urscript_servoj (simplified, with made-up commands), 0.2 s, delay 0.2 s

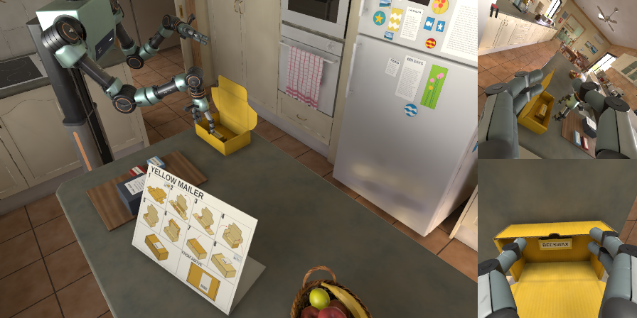R joints 28 -4 84 -1 -108 -131, 568 -197 114, 6 5 -100, -67 74 -1, 92, tips 0 -55 146, 12 54 147, -12 54 147. L joints 5 16 131 57 -56 102, 541 117 391, 72 -68 -11, -50 -63 60, 42, tips 0 30 145, 12 -29 147, -12 -29 146. Torso joints 878. Base. Camera 817 -1467 942, -7 78 -63, 100 5 -4
right: servoj([0.4864, -0.0730, 1.4682, -0.0196, -1.8903, -2.2801])
right: rq_move(69)
right: set_thumb([0.000, -0.055, 0.146])
right: set_index([0.012, 0.054, 0.147])
right: set_middle([-0.012, 0.054, 0.147])
left: servoj([0.0786, 0.2740, 2.2858, 1.0008, -0.9847, 1.7792])
left: rq_move(170)
left: set_thumb([0.000, 0.030, 0.145])
left: set_index([0.012, -0.029, 0.147])
left: set_middle([-0.012, -0.029, 0.146])
set_torso([0.878])
set_base([0.000, 0.000, 0.0000])

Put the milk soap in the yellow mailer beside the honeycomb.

right: servoj([0.2182, 0.1690, 1.8324, 0.2600, -1.9565, -2.2251])
right: rq_move(68)
right: set_thumb([0.000, -0.056, 0.146])
left: servoj([0.0798, 0.2722, 2.2842, 0.9994, -0.9855, 1.7787])
left: set_middle([-0.012, -0.030, 0.146])
set_base([0.000, 0.000, 0.0004])
